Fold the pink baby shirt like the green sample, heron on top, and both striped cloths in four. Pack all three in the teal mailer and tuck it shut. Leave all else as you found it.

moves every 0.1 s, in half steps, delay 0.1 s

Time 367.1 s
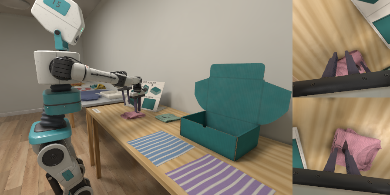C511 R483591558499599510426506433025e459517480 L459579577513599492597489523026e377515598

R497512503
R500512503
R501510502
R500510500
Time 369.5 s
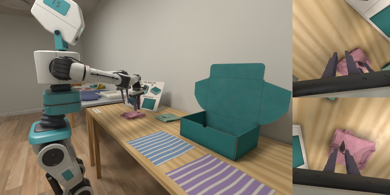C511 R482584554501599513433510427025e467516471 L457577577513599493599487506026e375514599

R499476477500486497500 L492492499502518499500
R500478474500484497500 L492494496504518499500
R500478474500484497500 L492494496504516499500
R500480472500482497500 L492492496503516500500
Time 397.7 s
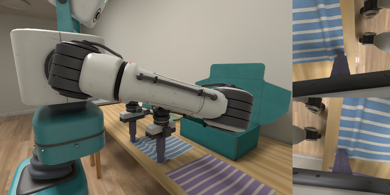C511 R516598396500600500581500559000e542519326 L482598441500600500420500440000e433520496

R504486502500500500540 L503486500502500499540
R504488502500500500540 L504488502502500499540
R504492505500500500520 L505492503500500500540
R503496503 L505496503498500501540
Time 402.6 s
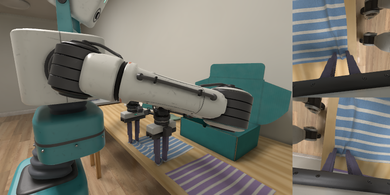C511 R516598396500600500581500559031e542519327 L483598441500600500420500440027e433520496

hold
L498504501
hold
hold
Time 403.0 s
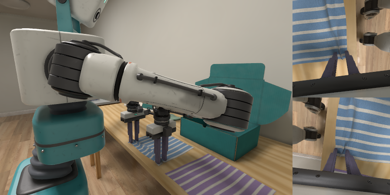C511 R516598396500600500581500559027e542519327 L483598441500600500420500440027e433520496

R502506499500500500495 L501506502500500500495
hold
hold
hold
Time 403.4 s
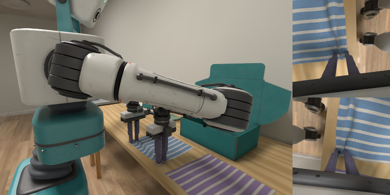C511 R516598396500600500581500559022e542519326 L483598441500600500420500440022e433520496

L498504501
hold
R500506500497500500495 L500504500500500500495
L500506500
R502506499500500500500
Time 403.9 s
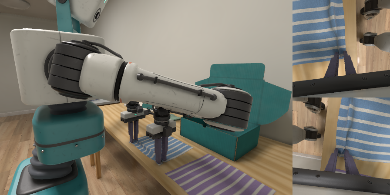C511 R516598396500600499581500559018e542519327 L483598441500600500420500440017e433520496

hold
R502506499500500500495 L500504500500500500495
hold
R499506498500500500495 L500506503500500500496
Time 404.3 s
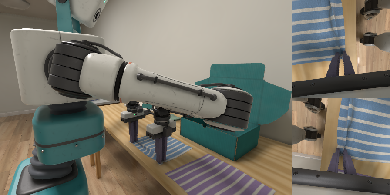C511 R516598396500600500581500559013e542519327 L483598441500600500420500440013e433520496

hold
R500506497498500501497 L498504501500500500497
hold
R500508497 L500506500
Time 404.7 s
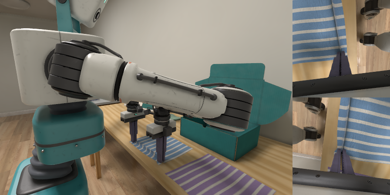C511 R516598397500600500581500559005e542519327 L483598441501600500420501440003e433520496

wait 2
R500508497499500498490
hold
L500504500
hold
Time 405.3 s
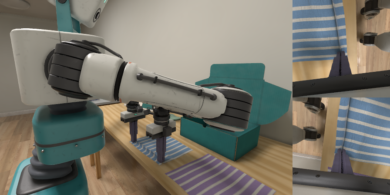C511 R516598396501600500581499559002e542519327 L483598441501600500420500440003e433520496

hold
R500506497
hold
L498506501
hold
hold
L500504500
hold
hold
L500506500
hold
hold
L498504501
hold
hold
hold
L500506500
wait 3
R502508499 L498504501
hold
R500506497
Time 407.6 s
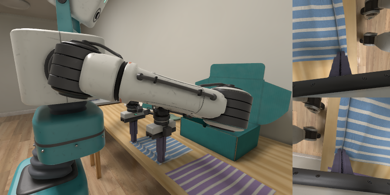C511 R516598396500600500581500559002e542519327 L483598441501600500420501440003e433520496

L500506500
hold
hold
L500504500
hold
R502508499
hold
L500506500
R500506497
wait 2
R502508499 L500504500
hold
R500506497
hold
L500506500
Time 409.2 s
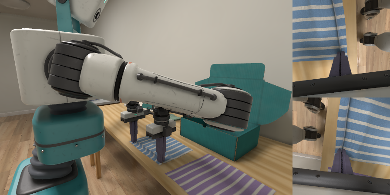C511 R516598396501600500581499559002e542519327 L483598441501600500420500440003e433520496

hold
hold
L500504500
hold
hold
hold
L500506500
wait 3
R502500499 L500498500
R504494499498500501500 L501490502501500502500
R508482504498502501500 L507476505
R511470507 L512466508
R512468508 L514462511
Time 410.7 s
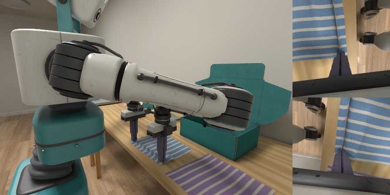C511 R517595397500600499581501558002e543518327 L484595442500600500420500440003e434518496

R516470510500502500500 L520464515
R521474514 L525468515
R523478515500502500500 L528474518500502503500
R527482517500502500500 L531480522
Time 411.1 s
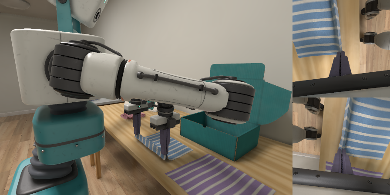C511 R521589399500600499582501558002e543514328 L489587445500600500420500440003e436514496

R528486518500504500500 L532484523500502500500
R529492520 L535490523
R531498519500502500500 L536498525502502499500
R531500519500502500500 L536502525502504499500
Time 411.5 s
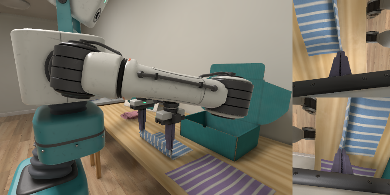C511 R528586403499600499583501556002e543513331 L497584450499600500419499441003e438513495

R531502519502504499500 L536502525
R531504519 L536504525500502500500
R531506519500502500500 L535508523500502500500
R528512518500504500500 L532514523
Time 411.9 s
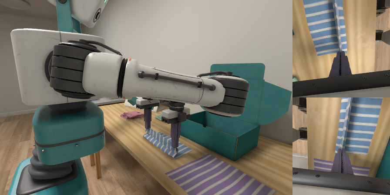C511 R535587407499600500584501554002e543513334 L505585455499600500418499443003e442513494

R527518517 L531520522502502499500
R524522514500502497500 L528526521
R521526514 L524532517500502500500
R516530510500502500500 L519536513
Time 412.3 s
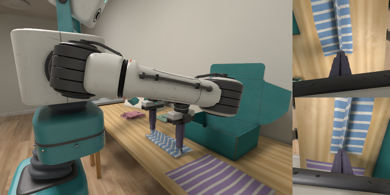C511 R540591411500600500585500552002e542515337 L511590460499600500417499444003e445515491

R514532507 L514536511
R508524504 L509528508502502499500
R504516502 L504518505
L501508502
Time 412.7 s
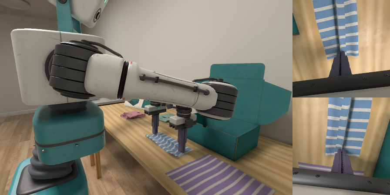C511 R543597412499600500586501552002e541518338 L514596461499600500416500445003e446517490

hold
hold
hold
R505498503500500497510 L504500505500500497510
R509498505502500496522 L509500508502500496522
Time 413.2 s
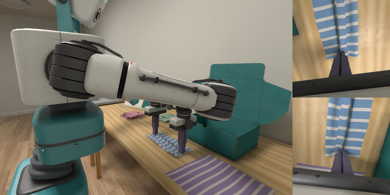C511 R543597413500600500586500552002e541518339 L515597462500600500416500445003e446518490

R511498507502502496500 L512500508502500496500
R511498507502502496500 L512498505502500496500
R507498505 L508498504
R503498503502498499500
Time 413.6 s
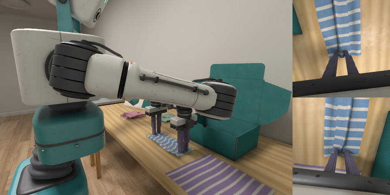C511 R545597414503600501586497551024e541517339 L517597463503600502416503445025e446518490

hold
hold
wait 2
R501502502 L501500502
R507502505502500499508 L505500503502500499508
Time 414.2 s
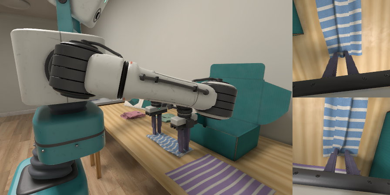C511 R546597414503600502586497552024e541517339 L517597463503600502416503445025e446517490

R513500510502502496500 L512498508502500496500
R519498513503502495500 L516498510503500495500
R520500515 L519498510503500495500
R520500515503500497512 L519498510503500497504
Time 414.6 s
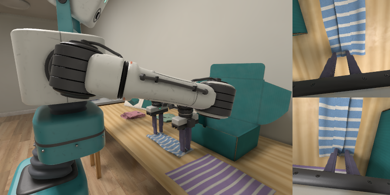C511 R549597417506600503586493551032e541517340 L520597465506600504416507445033e447517489

R523498515503500497500 L519498513503500497500
R523498515502500496500 L519498513
R523498515 L519500513500500497500
R524498517502500499500 L519498513500500497500
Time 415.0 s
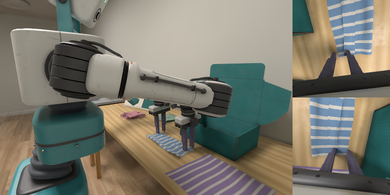C511 R554596420508600505586491551036e540517343 L525596468508600505417509446037e449517488

R523498515502500499500 L517498512
R517498512 L515496509502500499500
R511494507502500499500 L509494505
R504490505 L505492503
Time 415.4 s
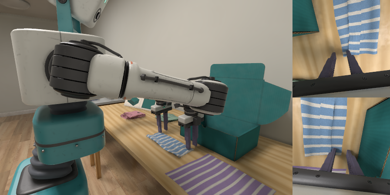C511 R558596423508600505586490551036e540516346 L528595470509599506417510446037e451516487

R503484503 L503486500500502500500
R501478502500502500500 L501478502
R500474500500504500500 L501472502500504500500
R500472500500504500500 L501472502
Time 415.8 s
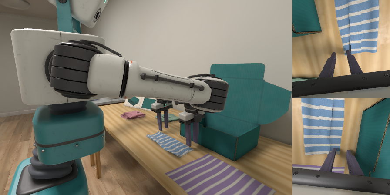C511 R558591423509599506586490549036e540514346 L528591470509599505416510447037e451514487

R502478499500504500500 L500478500500502500500
R502486499 L500486500500502500500
R500494500
L498498501
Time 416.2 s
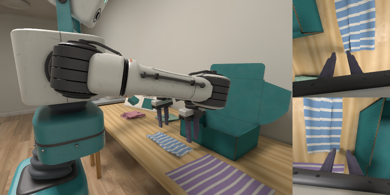C511 R559587423509599506587490548036e541513345 L528587470509599505415510449037e451513488

hold
L500500500
R499500498
R493500495 L493500495
R486500489498500501500 L486500489500500503500
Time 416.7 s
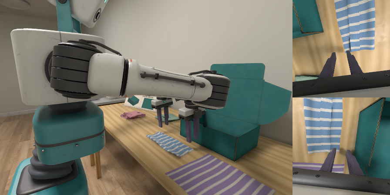C511 R558587423509599506587490548036e541513345 L528587470509599505415510448037e450513488

R472500479498498504500 L474500480498498504500
R460500470497498505503 L463500471498498504500
R455500467497498505500 L456502469497498505500
R455502467497496505500 L456502469497498505500
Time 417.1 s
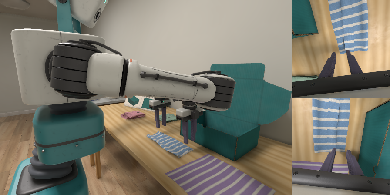C511 R551587418506600504587493549036e542513340 L521587465506600504415508448037e447513490

R456506469497498505500 L459506469497500505500
R456510469497498505503 L458510470497500505500
R458516470497498505500 L458516470497500505500
R459520472497498505500 L460520473497500505500
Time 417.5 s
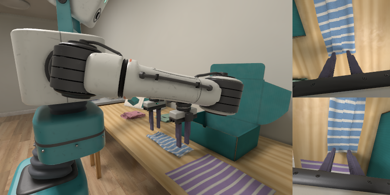C511 R541589411503600502586497551039e543514334 L512589459503600502415503447037e443515492

R468516480 L471518480
R481510487497500503500 L483512488497500503500
R492506494 L492506494
hold
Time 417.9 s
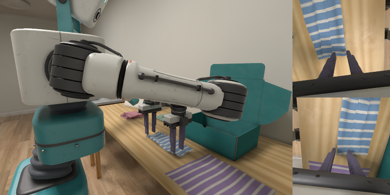C511 R535592407500600500586500551039e543516333 L506592455500600500415500447037e442516493

hold
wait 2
R501502502
R501504502 L500504500
R500508500 L500508500
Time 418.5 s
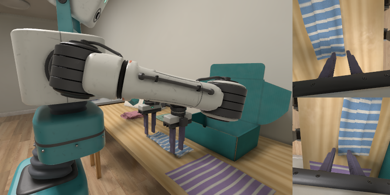C511 R535593407500600500586500551039e543516333 L506592455500600500415500447037e442516493

R500510500 L498510501
R500512500 L498510501
R500512500 L500512500
R500512500 L500512500
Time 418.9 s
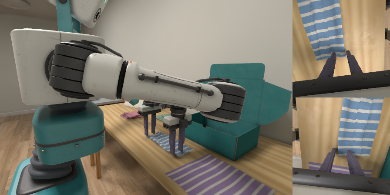C511 R535594407500600500586500551039e542517333 L506594455500600500415500447037e441517493

R502510499 L500512500
R500510500 L500512500
R500512500 L500512500
R500512500 L500510500
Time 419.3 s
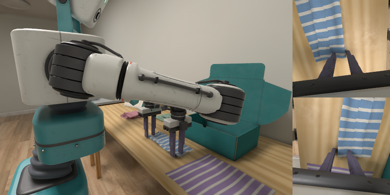C511 R535597407500600500586500551039e542518333 L506597455500600500415500447037e442519492

R500510500500498500500 L500508500
R500500500500500500500 L500500500
hold
hold
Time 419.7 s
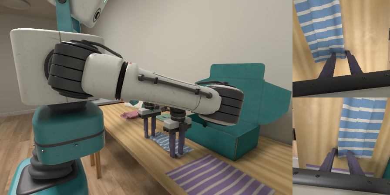C511 R535598407500600500586500551039e542519333 L506598455500600500415500447037e441519492

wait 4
R500502500
R500504500500498500494 L500502500500500500496
hold
L500504500
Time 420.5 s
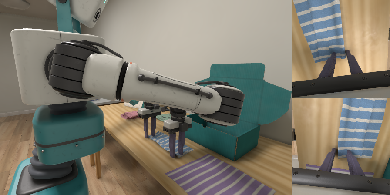C511 R536598407500600500585500552039e542519333 L506598455500600500415500447037e441519492

hold
R500504500498500501494 L500504500500500500495
hold
L500502500500500503497
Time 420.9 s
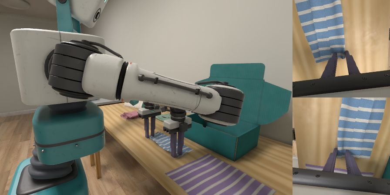C511 R536598407501600500585500552028e542519333 L506598455501600500415501447028e441519492

hold
R499506498 L500504500
hold
hold
hold
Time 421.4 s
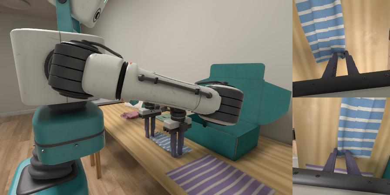C511 R536598407501600500585500552028e542519333 L506598455500600501415500447025e442519492

L499504498500500500503
hold
hold
hold
hold
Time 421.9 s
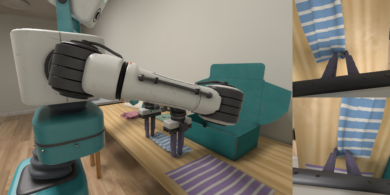C511 R536598407501600500585500552028e542519333 L506598455500600501415501447028e442519492

L500506500498500501497
hold
hold
L500504500500500500496
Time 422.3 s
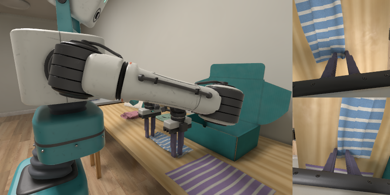C511 R536598407501600500585499552028e542519333 L506598455500600500415500447028e442519492

L500504500500500500509
hold
L498506501
hold
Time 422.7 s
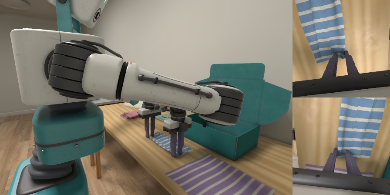C511 R536598407501600500585500552028e542519333 L506598455500600501415501447024e442519492

hold
R499506498501500502497 L500504500
R499506498501500502490
R499506498498500501490
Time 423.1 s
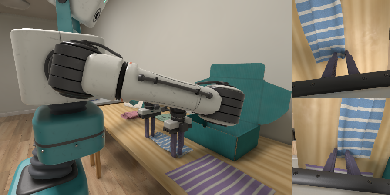C511 R536598407501600501585499552028e542519333 L506598455500600501415501447027e442519492

R499506498498500501490
L500506500
R499506498498500501509
L498504501
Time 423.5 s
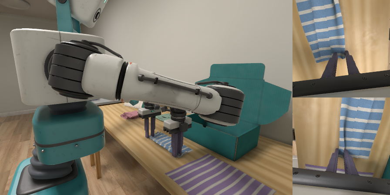C511 R536598407501600500585499552018e542519333 L506598455500600501415501447027e442519492

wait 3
L500506500
hold
hold
L500504500
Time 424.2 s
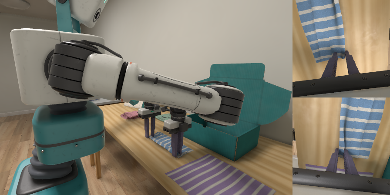C511 R536598407500600500585500552027e542519333 L506598455500600501415501447027e442519492

R499506498500500500495 L500504500498500501495
hold
L498504501500500500493
hold
